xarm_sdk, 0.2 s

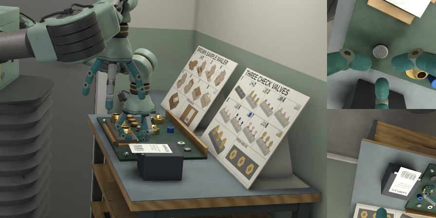R 403 -136 256, 0 0 -100, 0 100 0, 142, tips 0 -82 147, 71 41 147, -71 41 147. L 463 151 54, 0 0 -100, 35 93 0, 28, tips 0 22 132, 19 -11 133, -19 -11 133. Base. Camera 502 -1451 572, 2 97 -25, 100 0 7
right.set_servo_cartesian([403.3, -135.7, 256.2, 180.0, -0.2, 179.8])
right.set_gripper_position(850)
right.move_thumb(0.0, -81.8, 146.7)
right.move_index(70.7, 40.8, 146.7)
right.move_middle(-70.7, 40.8, 146.7)
left.set_servo_cartesian([463.4, 151.4, 54.0, 179.8, 0.1, 159.2])
left.set_gripper_position(167)
left.move_thumb(0.0, 21.7, 132.4)
left.move_index(19.2, -11.0, 132.7)
left.move_middle(-19.5, -10.5, 132.9)
base.move(0.0, 0.0, 0.0)

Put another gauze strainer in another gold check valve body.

right.set_servo_cartesian([403.2, -135.6, 256.2, 180.0, -0.1, 179.8])
left.set_servo_cartesian([462.6, 152.0, 44.6, 179.9, 0.1, 159.2])
left.set_gripper_position(169)
left.move_thumb(0.0, 21.7, 132.3)
left.move_index(19.3, -10.6, 132.6)
left.move_middle(-19.5, -10.7, 132.8)
base.move(-0.2, -0.1, 0.0)
